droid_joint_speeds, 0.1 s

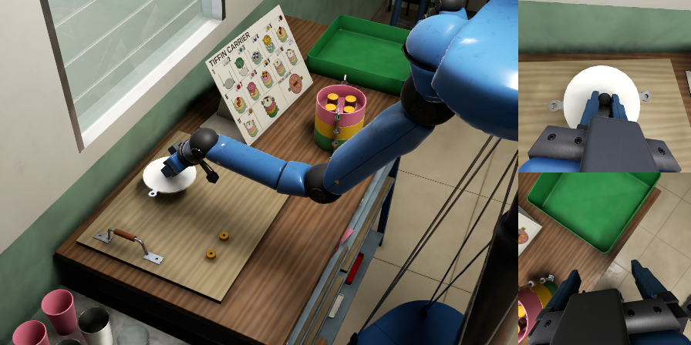R joints 20 18 115 0 -108 0, 547 -386 1077, 40 -15 -91, -34 -94 0, 94. L joints 27 26 73 11 -60 -17, 675 478 952, 62 14 -77, 21 -98 -1, 23. Torso joints 759. Base. Camera -475 1077 2122, 57 -46 -68, -62 -78 0

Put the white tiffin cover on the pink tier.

[0.01, 0.00, 0.00, 0.01, 0.00, 0.00, 0.00, -0.42, -0.32, 0.72, -0.33, -0.31, 0.61, 0.86, 0.000, 0.000, 0.000, 0.00]
